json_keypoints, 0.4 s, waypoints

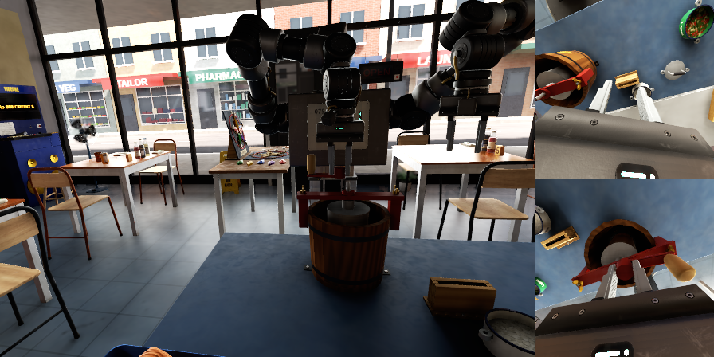R 456 -19 314, 1 0 -100, -17 -99 0, 27. L 435 271 362, 0 0 -100, 53 85 0, 44. Base. Camera 1150 -84 482, -95 -17 -26, -16 99 -5
{"right": {"points": [454.5, -19.4, 434.3, 459.7, 3.9, 314.3, 451.7, -42.6, 314.2]}, "left": {"points": [434.6, 271.2, 481.5, 451.6, 298.6, 361.6, 417.7, 244.4, 361.5]}, "base": [0.0, 0.0, 0.000]}

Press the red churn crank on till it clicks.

{"right": {"points": [425.8, 6.1, 454.1, 425.9, 16.5, 334.1, 425.6, -3.5, 334.0]}, "left": {"points": [434.6, 270.8, 481.8, 451.7, 298.3, 361.9, 417.8, 244.1, 361.7]}, "base": [0.1, 0.0, 0.000]}
